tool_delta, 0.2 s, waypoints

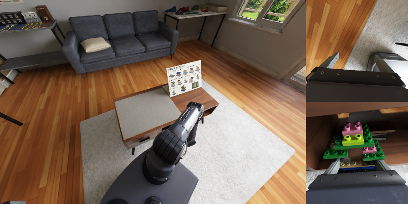R 221 949 457, -34 50 79, 92 0 40, 95. L -626 645 -106, 0 100 0, 66 0 75, 110. Base. Head -49 50. Camera 1242, 0 77 64, 100 0 0

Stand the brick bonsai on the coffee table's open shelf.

R522500553501501499490 L500500500500500500500 B500500500
